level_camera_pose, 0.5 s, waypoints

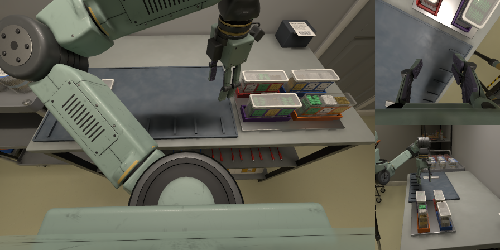R 91 308 313, 0 100 0, 42 0 -91, 68. Base. Head -1 60. Camera 433, 0 87 50, 100 0 0
R523577328500600500542500409068 B500500500 E500500

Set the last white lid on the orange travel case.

R476577336500600500585500448068
